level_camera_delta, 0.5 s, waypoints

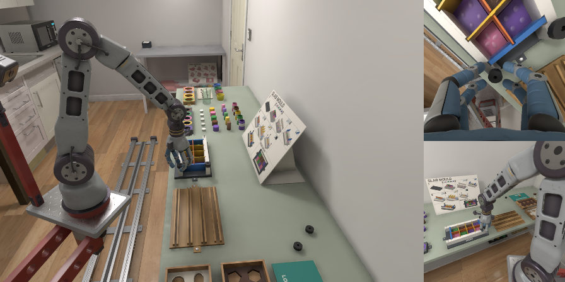R -143 644 911, 0 100 0, 83 0 -56, 30, tips 19 -23 147, 18 23 147, -18 23 147, -18 -23 147. Base. Camera 708, -1 50 86, 100 1 0

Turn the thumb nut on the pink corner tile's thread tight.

R496500483500458500499t500500500i500500500m500499500r500499500
